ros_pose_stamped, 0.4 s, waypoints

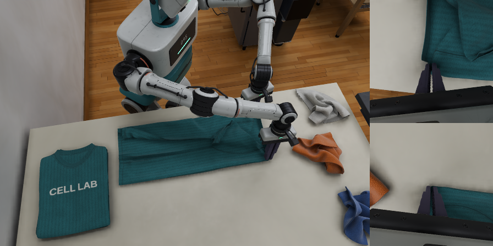R 642 -150 818, 12 -25 -96, -78 -62 7, 7. L 493 21 817, 8 -5 -100, -59 -81 0, 6. Base. Camera 538 -649 1871, -24 39 -89, 87 50 -2
right_pose: {position: {x: 0.6420, y: -0.1501, z: 0.8179}, orientation: {x: 0.895, y: -0.425, z: 0.106, w: 0.088}}
right_gripper: {position: 0.0066}
left_pose: {position: {x: 0.4934, y: 0.0213, z: 0.8170}, orientation: {x: 0.950, y: -0.308, z: 0.043, w: 0.011}}
left_gripper: {position: 0.0059}
base: {forward: 0.0000, left: 0.0000, turn_left: 0.000}

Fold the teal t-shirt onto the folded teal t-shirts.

right_pose: {position: {x: 0.6401, y: -0.1531, z: 0.8213}, orientation: {x: 0.895, y: -0.425, z: 0.106, w: 0.088}}
right_gripper: {position: 0.0073}
left_pose: {position: {x: 0.4919, y: 0.0198, z: 0.8235}, orientation: {x: 0.948, y: -0.315, z: 0.041, w: 0.013}}
left_gripper: {position: 0.0071}
